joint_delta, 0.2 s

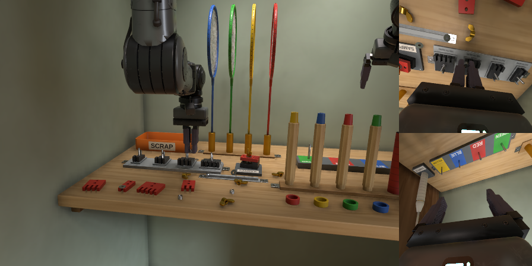R joints -2 18 0 123 -69 -79 88, 461 -256 268, 57 -8 -82, 16 99 2, 94. L joints -4 0 6 93 -11 -89 5, 407 266 70, 0 0 -100, 0 100 0, 11. Torso joints 533. Base. Camera -450 80 318, 96 18 -22, 19 -98 1

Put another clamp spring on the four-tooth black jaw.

R499499501500499500500500 L548507517451497501486489 B500500500
